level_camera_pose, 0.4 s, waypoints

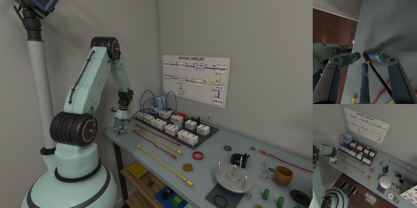R -277 557 941, -27 95 -16, 84 31 45, 24, tips 0 -20 147, 18 10 147, -17 10 146. Base. Camera 590, -2 38 93, 100 5 0
R431639485473595484584531545024t500500500i500500500m500500500 B500500500

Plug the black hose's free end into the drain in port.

R431640486473595486584530546024
